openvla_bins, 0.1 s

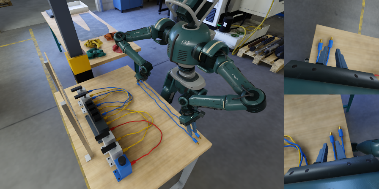R -20 -113 1266, -25 33 91, 82 -42 38, 25. L 291 216 922, 28 91 30, -85 38 -37, 25. Base. Camera 870, -2 -71 -70

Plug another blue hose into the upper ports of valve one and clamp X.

128 128 128 128 128 128 57 128 128 128 128 128 128 57 128 128 128
